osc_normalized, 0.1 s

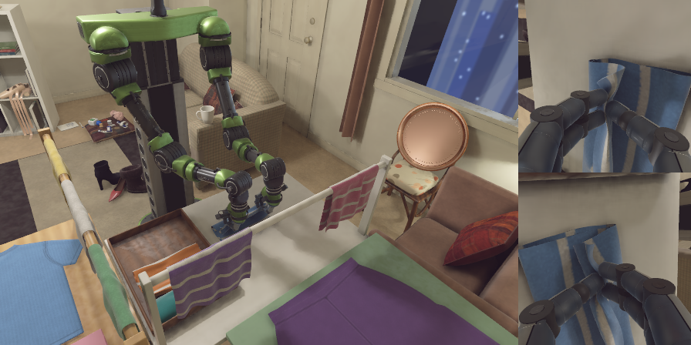R 598 -41 72, -52 0 -85, -85 9 52, 0, tips 0 -9 145, 12 3 147, -12 3 147. L 597 121 72, -52 0 -86, 86 1 -52, 0, tips 0 9 146, 12 -6 148, -12 -5 147. Base. Camera 1385 -536 1004, -63 50 -59, 60 80 5

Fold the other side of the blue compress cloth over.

[0.044, 0.000, -0.028, 0.006, -0.019, -0.001, 1.00, 0.000, 0.000, 0.000, 0.000, 0.000, 0.000, 0.000, 0.000, 0.000, 0.045, 0.001, -0.026, -0.006, -0.020, 0.000, 0.99, 0.000, 0.000, 0.000, 0.000, 0.000, 0.000, 0.000, 0.000, 0.000, 0.000, 0.000, 0.000]
